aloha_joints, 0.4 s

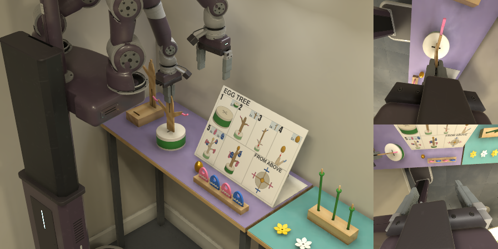R joints 31 2 14 124 0 41 -31, 303 -335 1265, 0 0 -100, 0 -100 0, 94. L joints -31 57 20 85 -1 18 118, 417 -24 989, 0 0 -100, 100 -6 0, 9. Torso joints 947. Base. Camera -990 -1382 2130, 62 56 -54, 67 -74 0
[-0.539, 0.989, 0.350, 1.486, -0.009, 0.311, 2.061, 0.09, 0.542, 0.028, 0.238, 2.168, 0.001, 0.708, -0.542, 1.00, 0.947, 0.000, 0.000, 0.000]

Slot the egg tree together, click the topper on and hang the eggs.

[-0.538, 0.988, 0.350, 1.487, -0.010, 0.312, 2.061, 0.38, 0.542, 0.028, 0.238, 2.168, 0.001, 0.708, -0.542, 1.00, 0.947, 0.000, 0.000, 0.000]
